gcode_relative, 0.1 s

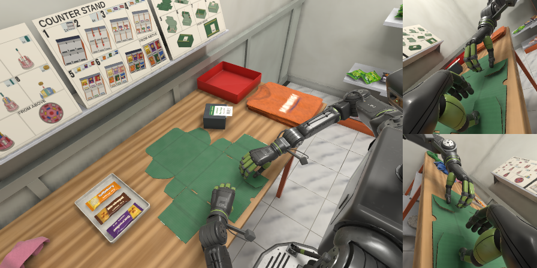R 390 -61 36, 23 44 -87, 40 77 50, 40, tips 14 20 125, 21 74 126, 4 74 126, -12 75 122, -28 77 109. L 396 78 33, 20 -45 -87, -35 80 -49, 34, tips 14 -25 124, 21 -74 125, 4 -74 125, -12 -75 122, -28 -77 109. Base. Camera 154 459 816, 49 -53 -70, -77 -64 -6

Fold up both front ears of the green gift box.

T1 G91 G1 X1.1 Y-11.3 Z17.8 A0.1 B0.1 C0.0 S57.4
T1 M100 (thumb) 0.2 -1.0 0.3
T2 G91 G1 X1.6 Y10.6 Z18.1 A0.0 B0.0 C0.0 S47.3
T2 M100 (thumb) -0.1 1.2 -0.2
